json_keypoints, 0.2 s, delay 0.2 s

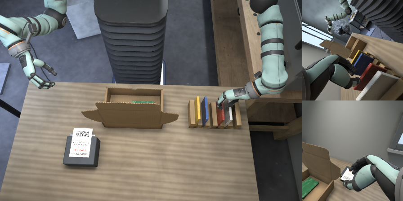R 462 -236 283, 6 65 -76, 100 1 9, 28, tips 13 19 104, 17 59 105, 3 60 105. L 480 391 136, 25 -14 -96, -1 99 -14, 15, tips 12 -25 104, 18 -53 105, 3 -53 105. Camera 822 108 977, -39 -1 -92, -4 100 1
{"right": {"points": [454.9, -313.5, 373.9, 438.3, -235.9, 280.8, 486.0, -235.5, 284.9], "thumb": [12.9, 19.1, 104.0], "index": [17.5, 59.3, 105.2], "middle": [3.5, 59.9, 105.4]}, "left": {"points": [449.7, 407.2, 251.2, 480.1, 408.2, 133.9, 480.3, 373.6, 138.8], "thumb": [12.5, -25.3, 103.9], "index": [17.6, -52.7, 104.8], "middle": [3.5, -53.0, 105.0]}}

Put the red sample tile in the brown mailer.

{"right": {"points": [455.0, -313.5, 373.8, 438.2, -235.8, 280.7, 486.2, -235.5, 284.9], "thumb": [13.0, 19.2, 103.8], "index": [17.7, 59.2, 105.0], "middle": [3.5, 59.8, 106.0]}, "left": {"points": [449.1, 406.9, 228.0, 480.7, 408.3, 110.9, 480.9, 373.9, 115.7], "thumb": [12.4, -25.1, 103.9], "index": [17.6, -52.2, 104.8], "middle": [3.6, -52.5, 105.0]}}
